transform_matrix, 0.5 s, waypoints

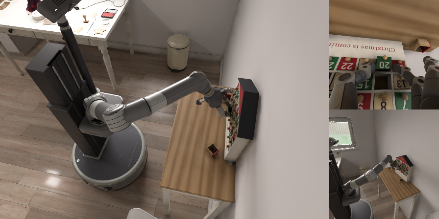R 792 106 130, 66 13 -74, -14 99 4, 48, tips 0 -36 176, 30 108 169, 0 35 179, -30 108 169. Base. Camera 627 -616 1050, -14 56 -81, 97 24 -1
matrix: -0.742 -0.140 0.655 0.792 -0.075 0.989 0.126 0.106 -0.666 0.044 -0.745 0.130; gripper: 0.048; thumb: 0.000 -0.036 0.176; index: 0.030 0.108 0.169; middle: 0.000 0.035 0.179; ring: -0.030 0.108 0.169
base: 0.000 0.000 0.000

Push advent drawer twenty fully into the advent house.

matrix: -0.747 -0.169 0.643 0.782 -0.111 0.985 0.130 0.104 -0.656 0.025 -0.755 0.129; gripper: 0.054; thumb: 0.000 -0.039 0.176; index: 0.030 0.111 0.168; middle: 0.000 0.037 0.179; ring: -0.030 0.110 0.168
